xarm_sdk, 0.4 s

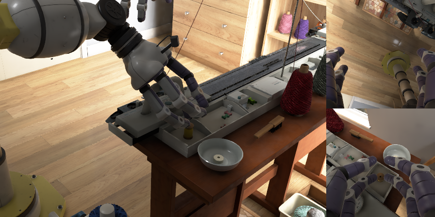R 882 77 855, 69 20 -69, 28 -96 0, 20, tips 29 -23 234, 29 23 235, -29 23 235, -29 -23 234. L 555 385 1022, 0 0 -100, 11 -99 0, 202, tips 29 117 235, 29 -117 235, -29 -117 235, -29 117 235. Camera 1227 -759 1410, -40 76 -52, 88 48 3
right.set_servo_cartesian([881.5, 76.9, 855.4, 179.9, -46.1, 16.3])
right.set_gripper_position(83)
right.move_thumb(29.5, -22.7, 234.3)
right.move_index(29.5, 22.6, 234.7)
right.move_middle(-29.5, 22.7, 234.7)
right.move_ring(-29.5, -22.7, 234.4)
left.set_servo_cartesian([555.0, 385.1, 1021.7, -180.0, 0.0, 6.4])
left.set_gripper_position(850)
left.move_thumb(29.5, 116.9, 234.5)
left.move_index(29.5, -116.8, 234.5)
left.move_middle(-29.5, -116.8, 234.5)
left.move_ring(-29.5, 116.7, 234.6)

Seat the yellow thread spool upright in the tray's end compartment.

right.set_servo_cartesian([873.1, 74.2, 921.7, 179.9, -46.0, 16.2])
right.set_gripper_position(84)
right.move_thumb(29.5, -22.4, 235.1)
right.move_index(29.5, 23.2, 234.9)
right.move_middle(-29.5, 22.3, 235.2)
right.move_ring(-29.5, -22.7, 235.0)
left.set_servo_cartesian([554.7, 385.1, 1022.0, -180.0, 0.0, 6.4])
